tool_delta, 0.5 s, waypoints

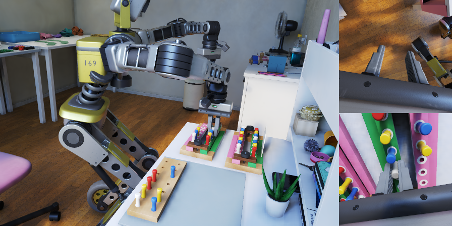R 180 401 901, 1 100 0, -93 0 36, 11. L 190 266 1260, 0 100 0, -81 0 -58, 39. Base. Camera 448, 2 35 94, 100 -5 0

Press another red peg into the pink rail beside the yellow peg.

R500500497500500500512 L500500500 B500500500
